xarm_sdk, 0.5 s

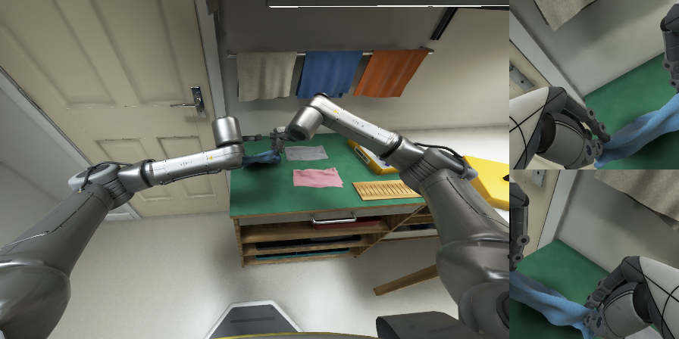R 681 -130 110, 6 11 -99, 99 7 7, 0, tips 18 48 132, 25 60 136, 6 56 136, -11 52 131. L 669 21 106, 8 -9 -99, -99 -11 -7, 0, tips 19 -53 131, 32 -58 135, 7 -58 135, -11 -52 132. Base. Head -4 45. Camera 137 -6 565, 70 -4 -72, -6 -100 0
right.set_servo_cartesian([681.1, -130.1, 109.7, 176.1, -6.3, 94.7])
right.set_gripper_position(0)
right.move_thumb(18.3, 48.1, 132.4)
right.move_index(25.2, 59.8, 135.8)
right.move_middle(5.8, 56.2, 135.6)
right.move_ring(-11.1, 51.8, 131.3)
left.set_servo_cartesian([669.2, 21.2, 106.4, -176.1, -5.8, -84.2])
left.set_gripper_position(0)
left.move_thumb(19.1, -52.6, 131.2)
left.move_index(31.5, -58.2, 135.3)
left.move_middle(6.5, -58.0, 135.2)
left.move_ring(-11.5, -52.1, 131.7)
base.move(0.0, 0.0, 0.0)
head.move(-3.7, 45.4)

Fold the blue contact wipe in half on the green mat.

right.set_servo_cartesian([644.8, -134.2, 151.3, 177.0, -6.2, 90.5])
right.move_thumb(21.4, 74.6, 118.6)
right.move_index(21.3, 39.9, 126.8)
right.move_middle(6.0, 45.8, 130.1)
right.move_ring(-11.1, 52.3, 131.3)
left.set_servo_cartesian([642.2, 19.1, 150.6, -176.8, -5.9, -88.0])
left.move_thumb(21.1, -75.4, 119.0)
left.move_index(21.6, -41.1, 127.1)
left.move_middle(5.5, -47.0, 130.2)
left.move_ring(-11.5, -52.5, 131.7)
